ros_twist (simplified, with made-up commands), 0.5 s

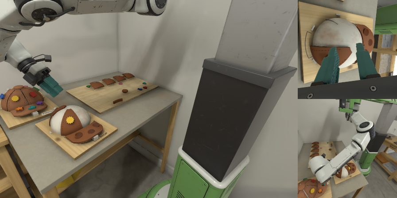R 466 362 1000, -44 -51 -74, -62 -42 66, 32. Base. Camera -220 407 1304, 68 -56 -47, -60 -80 8

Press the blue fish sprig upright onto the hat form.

twist: {linear: {x: 0.047, y: -0.215, z: 0.048}, angular: {x: -0.05, y: -0.55, z: -0.58}}
gripper: {position: 0.032}
cmd_vel: {linear: {x: 0.000, y: 0.000}, angular: {z: 0.000}}
